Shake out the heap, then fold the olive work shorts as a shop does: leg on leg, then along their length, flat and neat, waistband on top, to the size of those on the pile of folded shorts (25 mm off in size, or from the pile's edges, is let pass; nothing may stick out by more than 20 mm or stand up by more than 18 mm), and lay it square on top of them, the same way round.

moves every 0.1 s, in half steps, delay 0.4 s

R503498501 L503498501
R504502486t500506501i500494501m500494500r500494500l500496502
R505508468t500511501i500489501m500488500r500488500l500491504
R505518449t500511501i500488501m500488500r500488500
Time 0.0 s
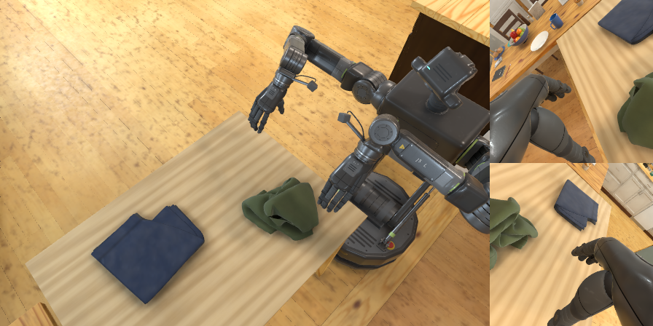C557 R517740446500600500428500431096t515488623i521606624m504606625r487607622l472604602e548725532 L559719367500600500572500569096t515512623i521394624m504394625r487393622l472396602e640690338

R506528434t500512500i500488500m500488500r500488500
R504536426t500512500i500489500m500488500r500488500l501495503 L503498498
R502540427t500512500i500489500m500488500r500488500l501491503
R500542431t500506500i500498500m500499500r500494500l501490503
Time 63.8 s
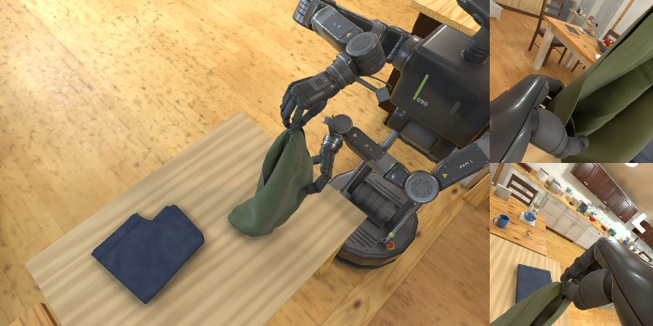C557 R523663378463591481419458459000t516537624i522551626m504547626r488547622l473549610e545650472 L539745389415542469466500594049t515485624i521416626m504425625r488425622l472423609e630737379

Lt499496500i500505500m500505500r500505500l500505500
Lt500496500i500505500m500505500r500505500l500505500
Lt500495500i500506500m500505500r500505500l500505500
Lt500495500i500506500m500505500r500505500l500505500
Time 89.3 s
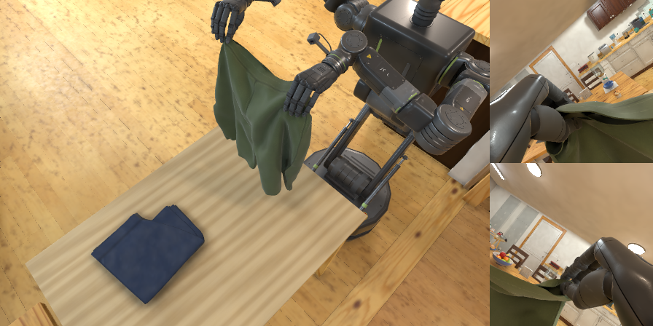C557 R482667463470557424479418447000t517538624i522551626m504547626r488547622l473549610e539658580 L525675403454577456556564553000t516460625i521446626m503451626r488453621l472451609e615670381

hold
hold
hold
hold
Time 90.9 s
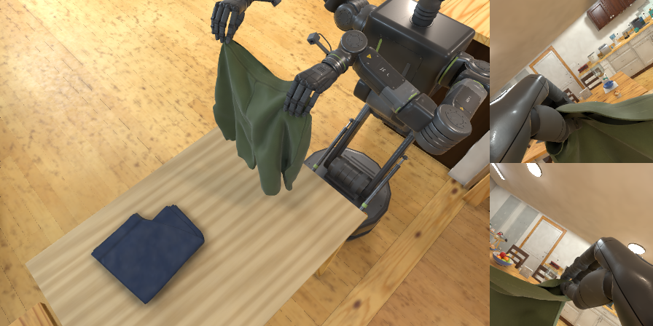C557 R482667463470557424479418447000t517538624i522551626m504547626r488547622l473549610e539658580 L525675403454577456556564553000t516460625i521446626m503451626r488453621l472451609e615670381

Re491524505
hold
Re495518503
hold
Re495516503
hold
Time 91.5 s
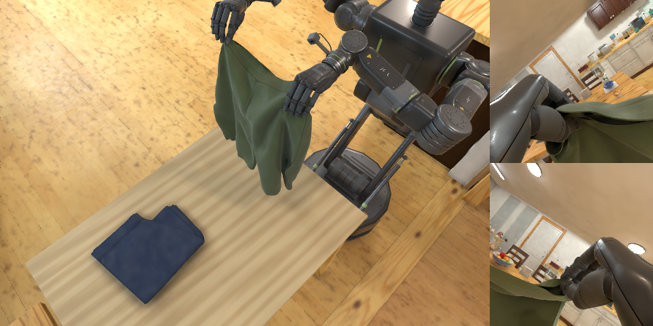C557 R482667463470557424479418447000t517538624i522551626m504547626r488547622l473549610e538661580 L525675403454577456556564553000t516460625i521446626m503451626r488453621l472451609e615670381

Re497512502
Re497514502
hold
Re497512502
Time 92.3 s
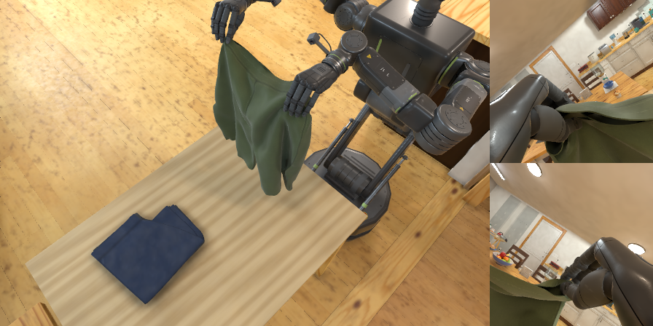C557 R482667463470557424479418447000t517538624i522551626m504547626r488547622l473549610e536666581 L525675403454577456556564553000t516460625i521446626m503451626r488453621l472451609e615670381

Re496514500
Re494520501
Re494520501
Re494522501
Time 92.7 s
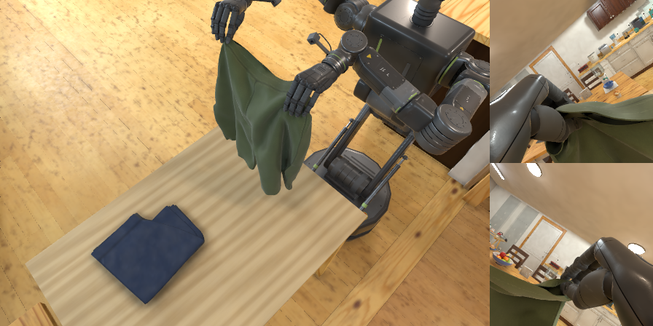C557 R482667463470557424479418447000t517538624i522551626m504547626r488547622l473549610e535668581 L525675403454577456556564553000t516460625i521446626m503451626r488453621l472451609e615670381

Re493524499
Re490532499
Re487540498
Re490532499
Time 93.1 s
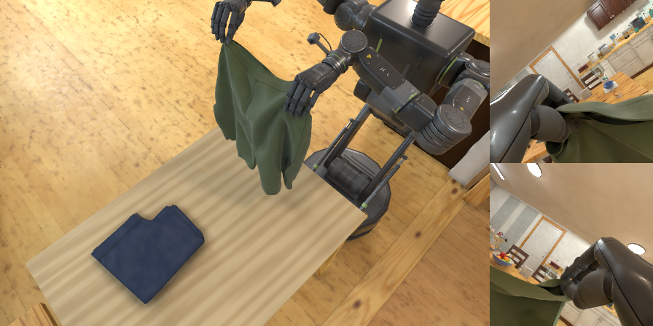C557 R482667463470557424479418447000t517538624i522551626m504547626r488547622l473549610e534672581 L525675403454577456556564553000t516460625i521446626m503451626r488453621l472451609e615670381

Re495518499
hold
hold
hold
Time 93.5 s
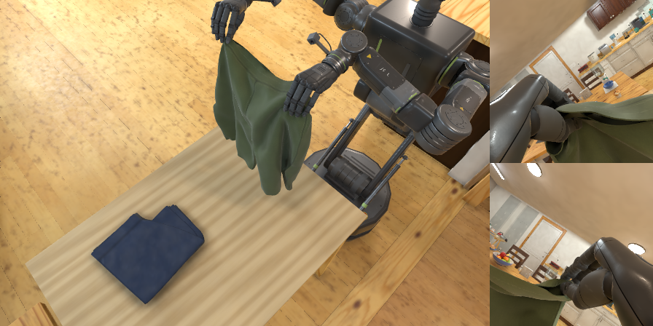C557 R482667463470557423479418447000t517538624i522551626m504547626r488547622l473549610e532677581 L525674403454577456556564553000t516460625i521446626m503451626r488453621l472451609e615670381

hold
hold
hold
hold
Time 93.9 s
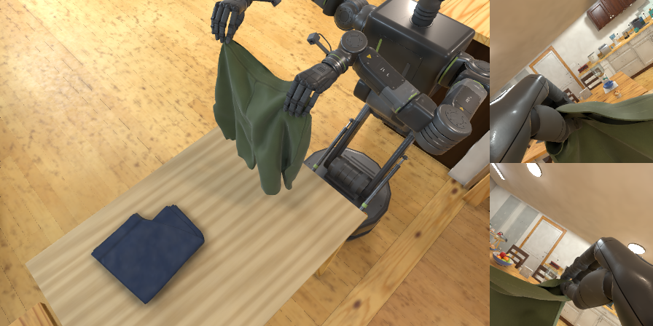C557 R482667463470557424479418447000t517538624i522551626m504547626r488547622l473549610e532678581 L525675403454577456556564553000t516460625i521446626m503451626r488453621l472451609e615670381

hold
hold
hold
hold
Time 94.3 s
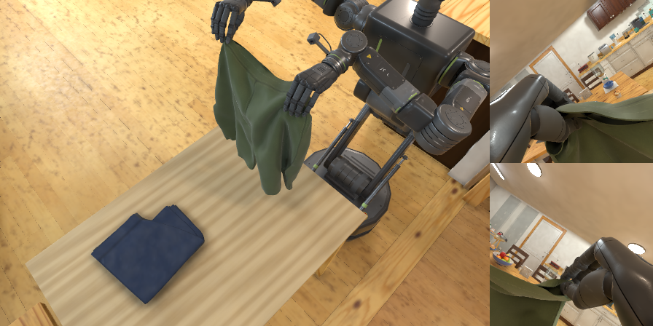C557 R482667463470557424479418447000t517538624i522551626m504547626r488547622l473549610e532678581 L525675403454577456556564553000t516460625i521446626m503451626r488453621l472451609e615670381

hold
hold
hold
R503494501497502502500 L503494501
R501490502490502503500 L504492502499500503500
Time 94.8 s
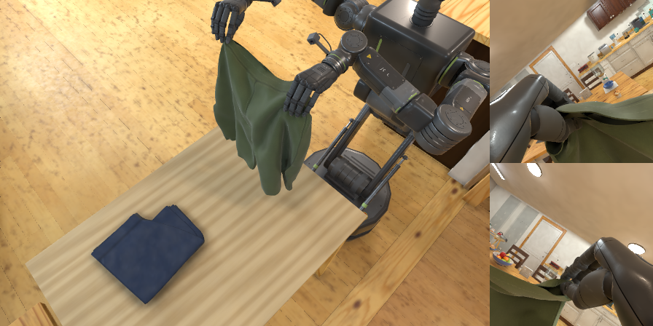C557 R482667463470557424479418447000t517538624i522551626m504547626r488547622l473549610e532678581 L525675403454577456556564553000t516460625i521446626m503451626r488453621l472451609e615670381

R500486504485504506500 L503488505498500504500
R501486506483504507500 L504488507
R499484507483504510500 L504486507497500502500e497488506
R499484507482504508500 L504486507e497488506
R499486505482504508500e497532502 L502486508498500504500e497488506
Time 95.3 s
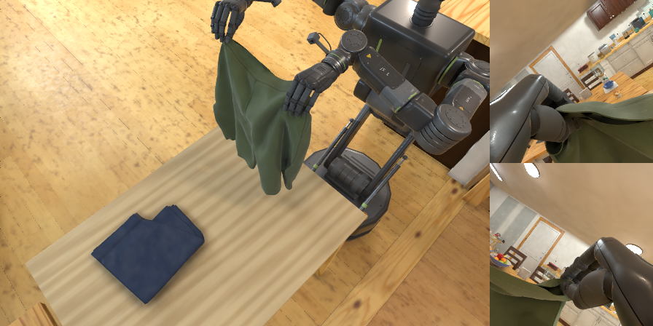C557 R482666463469553421480415451000t517538624i522552626m504547626r488547622l473549610e533678582 L525674404453576455555565553000t516460625i521446626m503451626r488453621l472451609e615670381

R500486504482504508500e497530502 L502486508498500504500
R501484502480504509500e496524500 L504486507498500504500
R502484503482504508500 L503486505
R500484504482504508500 L505486504498500504500
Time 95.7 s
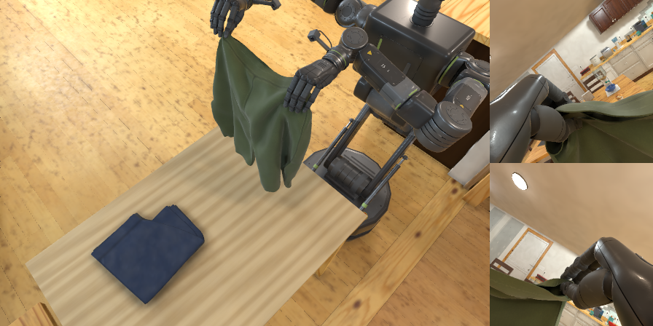C557 R481663465463541417483409462000t517538624i522552626m504547626r488547622l473549610e534682583 L525672405452575454554566551000t516460625i521446626m503451626r488453621l472451609e615668382

R500484504483504510500 L503486505
R502486503486504508500 L504488507498500504500
R502490503490502506500 L504486507
L503488505497500502500
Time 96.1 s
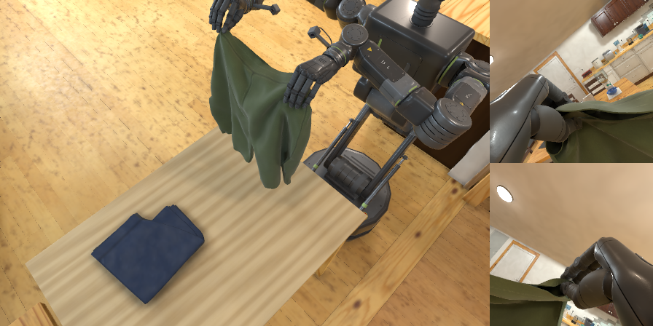C557 R480660466459528413488404475000t517538624i522552626m504548626r488547622l473549610e533685583 L525669406451573453553568550000t516460625i521446626m503451626r488453621l472451609e614666383

R502496496i495472485 L503490501
R502496471502504499500 L501496490
R500498447502508496500 L502498478
R498500432502510496500 L503498468502500499500
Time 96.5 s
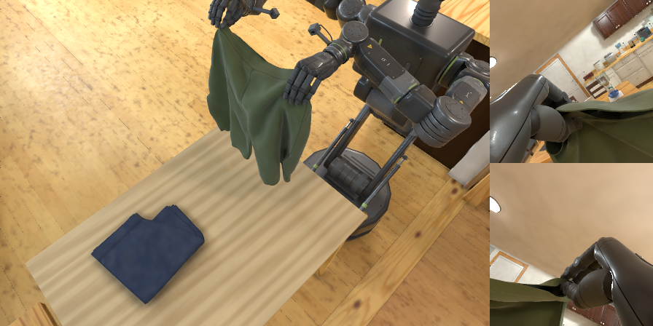C557 R479658467456518412492402484000t517538624i522552626m504548626r488547622l473549610e533686583 L525667408449571452552570549000t516460625i521446626m503451626r488453621l472451609e614665384

R498500428503510498500 L501498465
R498500428506510499500 L502498467502500499500
R498498420506512499500 L503498464502500499500
R499498413507514496500 L504496459
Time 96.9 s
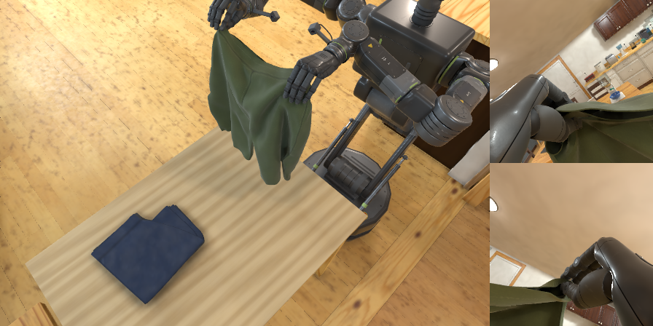C557 R479658461454519413490402484000t517538624i522552626m504548626r488547622l473549610e526691576 L524667405449571451551571549000t516460625i521446626m503451626r488453621l472451609e615666383

R502500414507516496500 L506498455502500499500e522502483
R503500420508516498500 L507498452502500499500e526502481
R504498434508516498500 L507496457502500499500
R506496446507514496500 L508498458503500498500
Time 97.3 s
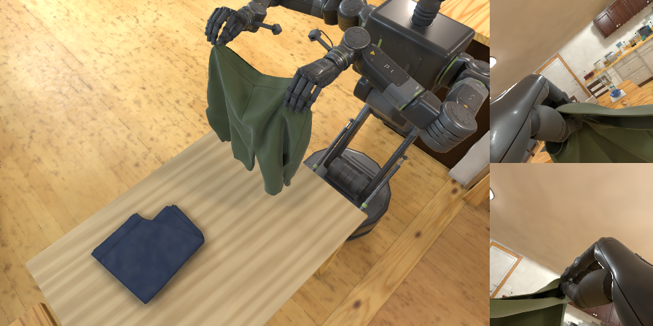C557 R477659445448523418487403481000t517538624i522552626m504548626r488547622l473549610e516696560 L524667398450572452552569550000t516460625i521446626m503451626r488453621l472451609e618668379

R507494459509512492500 L509496460
R510494469514510488500 L510496457502500499500
R510492473518506483500 L513496458
R511492475520504482500 L515498457502500499500
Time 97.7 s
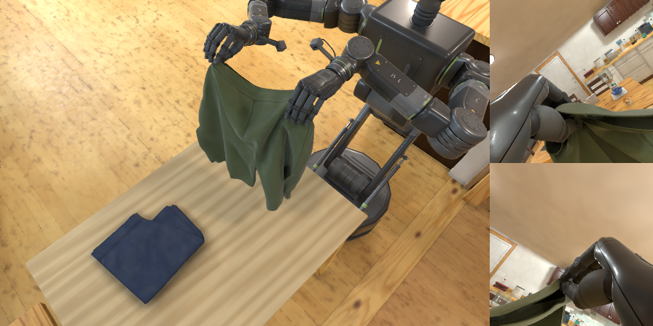C557 R476660429440529425482404477000t517538624i522552626m504548626r488547622l473549610e510695544 L525667389451573453553568551000t516460625i521446626m503451626r488453621l472451609e623668376

R509492476521504481500 L516498459502500499500
R510492478521504481500e496456465 L516498459502502499500e523502487
R510492478521504481500e500456468 L516496459502500499500e525498488
R510492481521504481500 L518496460502500496500
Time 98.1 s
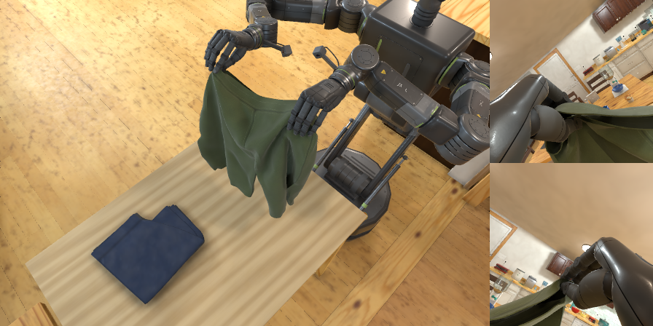C557 R477660423440542432471409469000t516538624i522552626m504548626r488547622l473549610e508689536 L526667380452575454554567552000t516460625i521446626m503451626r488453621l472451609e628670373

R506492483520504479500 L519496461504500495500
R507492484520502479500 L519496461506500494500
R506492487521502481500 L519496461509500492500
R505492488521504481500 L521494460510500490500
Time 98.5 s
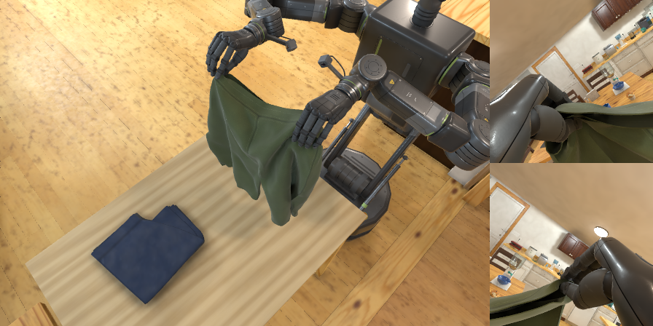C557 R479660419445560442458420457000t516538624i522552626m504548626r488547622l473549610e508681529 L528667371453576455555565552000t516460625i521446626m503451626r488453621l472451609e633671370

R504492491521504481500 L523494459510500490500
R505494493520504482500 L523494464510500490500
R504494495514502485500 L520496470508500491500
R503494498512502489500 L516494479506500494500
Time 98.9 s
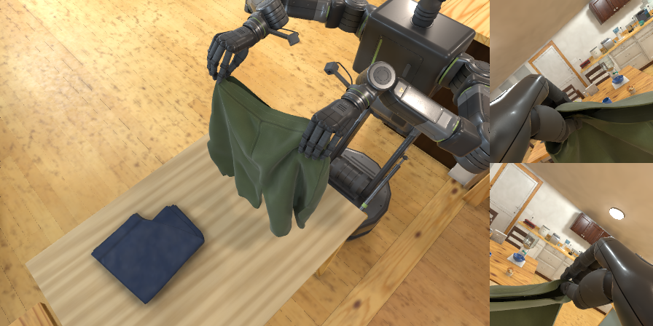C557 R479660416454575453447434447000t516538624i522552626m504548626r488547622l473549610e509674522 L532667363457581459558559556000t516460625i521446626m503451626r488453621l472451609e637671368

hold
L506496499502500499500
hold
L503496501
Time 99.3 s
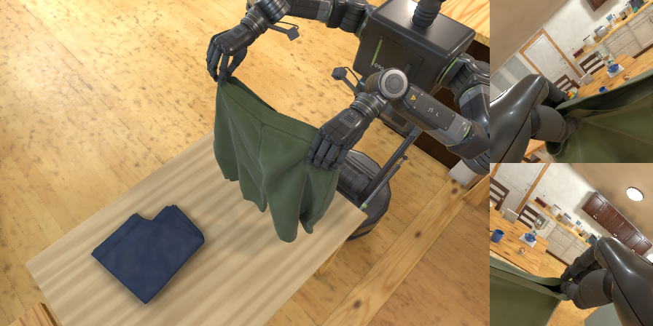C557 R480660414463586465438449440000t516538624i522552626m504547626r488547622l473549610e510669516 L536667356463586465562551559000t516460625i521446626m503451626r488453621l472451609e639670367

hold
R501496502
R498456497498500504500e508478491 L498456497497500502500e493476508
R494404490494500506500e517454474 L492404493492500507500e482452522
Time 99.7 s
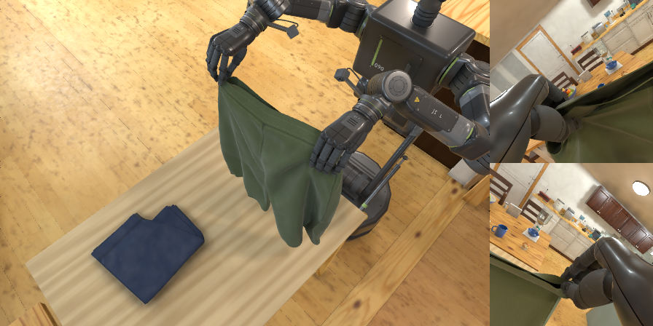C557 R480659415464587466437450440000t517538624i522552626m504547626r488547622l473549610e510669515 L536667356464587466563550560000t516460625i522446626m503451626r488453621l472451609e639670367

R508460502498500501500e507480492 L503458505499500503500e498478508
R526584522508500491500e486536529 L525586523508500491500e518536483
R511566512506500494500e489530518 L513568511507500492500e506530487
R480418481495500507500e515466466 L481418483494500506500e478466522
